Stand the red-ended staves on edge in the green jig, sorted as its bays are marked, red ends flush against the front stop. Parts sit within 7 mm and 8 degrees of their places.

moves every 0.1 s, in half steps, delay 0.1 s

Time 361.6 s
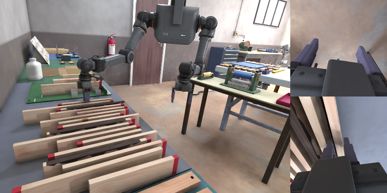C520 R418601488500600500453500588026e467541563 L562598501500600500400500507094e604557580

hold
R500500500
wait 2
R500500500500500500474
hold
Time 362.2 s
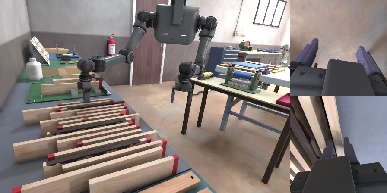C520 R418602488500600500453500588026e467541563 L562598501500600500400500507094e604557580

hold
hold
hold
hold
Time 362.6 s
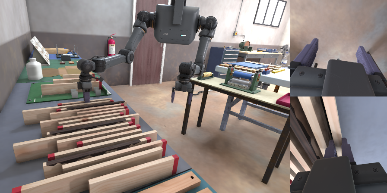C520 R418602488500600500453500588017e467541563 L562598501500600500400500507094e604557580

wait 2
R496486499
R490468498
R484440503
R478418513500502500500
